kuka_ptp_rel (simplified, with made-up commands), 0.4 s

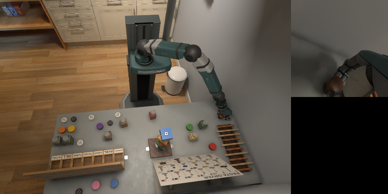R joints -52 63 75 5 -6, 484 555 32, 6 -3 -100, 55 84 0, 31, tips 15 22 124, 22 68 125, 4 67 125. Torso joints 696. Base. Camera 896 -115 1115, -50 9 -86, 11 99 3

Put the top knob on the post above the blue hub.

PTP_REL {A1 1.10, A2 -7.01, A3 5.01, A4 1.91, A5 -0.08}
GRIP(15.8)
